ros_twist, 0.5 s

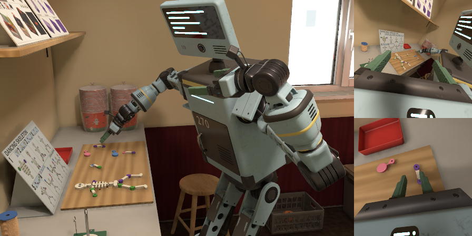R 369 -695 881, 64 -26 -72, -37 -93 0, 33. L 334 336 1354, 30 -94 -16, -90 -33 27, 110. Base. Camera 868 1186 1528, -44 -86 -27, -89 46 -2

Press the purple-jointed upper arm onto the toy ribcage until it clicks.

right_twist: {linear: {x: -0.008, y: -0.025, z: -0.009}, angular: {x: 0.00, y: 0.00, z: 0.08}}
right_gripper: {position: 0.033}
left_twist: {linear: {x: 0.000, y: 0.000, z: 0.000}, angular: {x: 0.00, y: 0.00, z: 0.00}}
left_gripper: {position: 0.110}
cmd_vel: {linear: {x: 0.000, y: 0.000}, angular: {z: 0.000}}
